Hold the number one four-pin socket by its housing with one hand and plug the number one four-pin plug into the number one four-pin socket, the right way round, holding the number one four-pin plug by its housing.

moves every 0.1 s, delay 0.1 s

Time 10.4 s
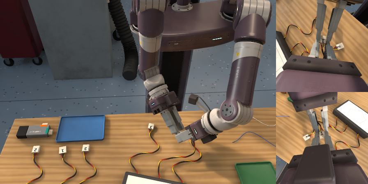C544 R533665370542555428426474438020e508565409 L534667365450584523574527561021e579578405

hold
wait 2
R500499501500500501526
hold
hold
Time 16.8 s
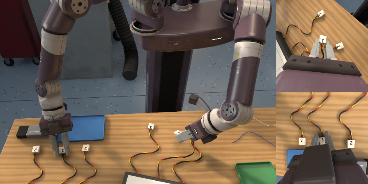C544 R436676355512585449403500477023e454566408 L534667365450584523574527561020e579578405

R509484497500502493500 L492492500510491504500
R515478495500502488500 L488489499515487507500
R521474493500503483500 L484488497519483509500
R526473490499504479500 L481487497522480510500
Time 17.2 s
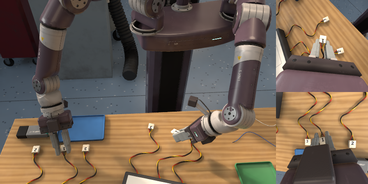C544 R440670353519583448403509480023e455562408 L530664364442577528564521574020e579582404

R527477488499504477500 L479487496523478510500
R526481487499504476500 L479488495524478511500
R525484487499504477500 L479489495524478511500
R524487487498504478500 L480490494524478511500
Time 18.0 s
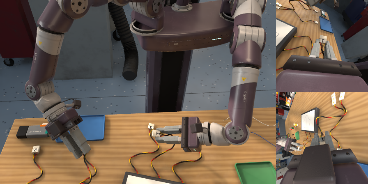C544 R460656342558558442426567492023e454565404 L512655359408533520509468594020e581597403

R522489487498505479500 L482491491524477510500
R522490488499505479500 L482492491524478510500
R523492489499505478500 L483493491524478510500
R522494490498505479500 L484495490524478510500
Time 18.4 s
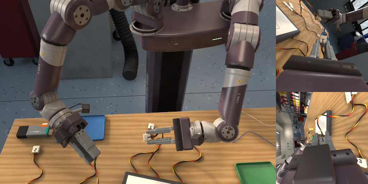C544 R469652336568540438446584496023e455572401 L505651355401516500490440579020e577596405

R522497492498505479500 L484496491524478510500
R522500493499504479500 L484497491524478510500
R522501494499504479500 L485498491523478509500
R521500496498505480500 L486499491522479509500
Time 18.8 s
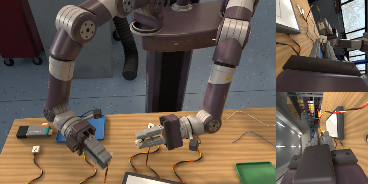C544 R479650331572515433479598498023e458581397 L496650350405505469481411542020e569594408

R518500499499504483500 L488499493520482508500
R516500501499503486500 L491500495516485506500
R512500502499502490500 L494499497511489504500
R508499502499502494500 L496499499507493503500
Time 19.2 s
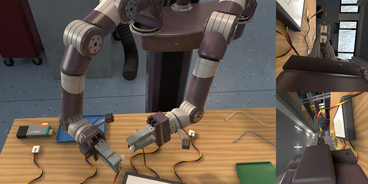C544 R487651330570496428504600498023e462590394 L491650346416506446486401510020e561591412

R504499502500501497500
L500499501501499500500
hold
hold
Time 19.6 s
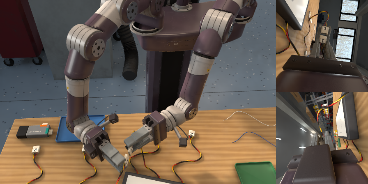C544 R489651330568491427510599498023e463592394 L490650345419508442489401503020e559590414

hold
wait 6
R502499502499500499500
R503500504499499498500
R504500505499499498500
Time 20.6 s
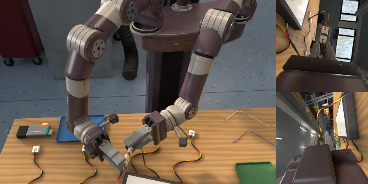C544 R489651330568491427511599498023e463592394 L490650345419508442489401503020e559590414

R503499505500500498500
R503499505500500499500
R503499506
R502499506
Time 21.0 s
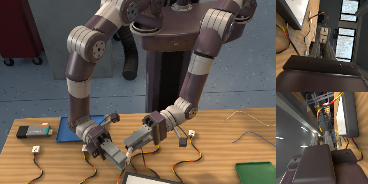C544 R490651332568489428513599497023e463593394 L490650345419508442489401503020e559590414

R502499506
R502499506
R503499507
R503498508500499500500
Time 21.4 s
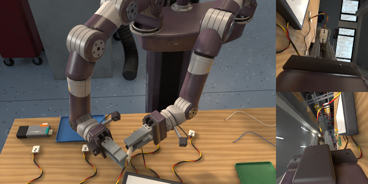C544 R490652334568489427513599497023e463592394 L490650346419508442489401503020e559590414

R503498508
R503499509
R504499510
R504499511
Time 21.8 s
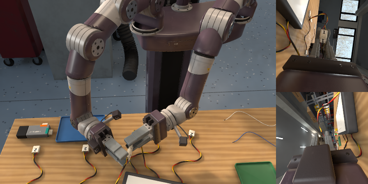C544 R491652335567489427512599497023e463592395 L490650346419508442489401503020e559590414

R505498511
R505498512
R504498511
R504499511
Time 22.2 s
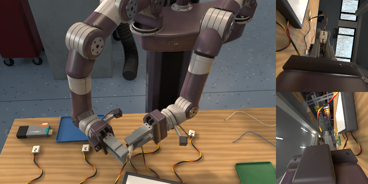C544 R491651337567490426512599497023e462591395 L490650347419507442489401503020e559589414

R504499510500497500500
R501498501500499500500 L501498501500500500500
R502498501500498499500
hold
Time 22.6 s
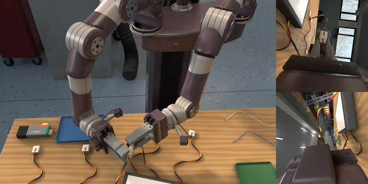C544 R491651337567490427512599497023e462591395 L490650347418507443489401503020e559589414

hold
R501499501
hold
R501499501500499500500
hold
R501498500500499500500
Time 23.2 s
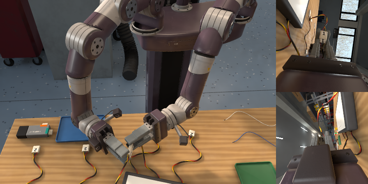C544 R491651337568489427513599498023e462591395 L490650347419508443489401503020e559589414

R500498499
R500499498
hold
L501499503
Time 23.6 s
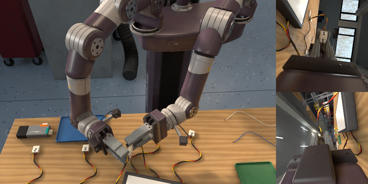C544 R491651336569489428513599498023e462592395 L490650347419508442489401503020e559589414

hold
hold
R501499501500500500500
hold
hold
hold
R501499501500500500500
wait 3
R501498501500500500517
hold
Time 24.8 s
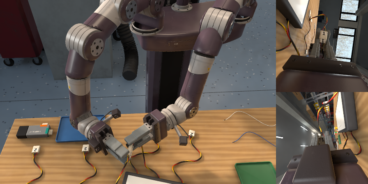C544 R491652337569489429513599498023e462592395 L490650347419508442489401503020e559589414

R501499501
hold
hold
R500498501
R499498500500501501500
